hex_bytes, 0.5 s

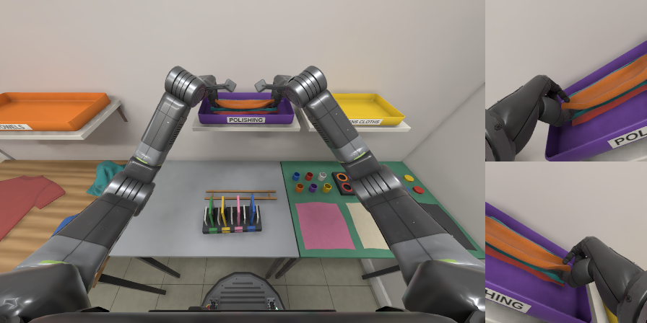R 113 285 567, -10 88 46, 0 -46 89, 7, tips 15 31 124, 16 62 126, 6 44 70, -10 41 61, -21 39 57. L -99 286 568, 10 89 45, 0 45 -89, 7, tips 14 -31 124, 16 -62 126, 7 -44 71, -10 -41 63, -22 -39 57. Base. Head 0 47. Camera 701, 0 73 68, 100 0 0

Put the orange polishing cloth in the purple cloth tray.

80E79978B896800814DF98008008008057F08008017FF8218027FB82F7FB80280E80886B78C7737FF7F2E0D7FE7F37FF8088207F68008008008017FF80E7FF7FF80F800800800800800
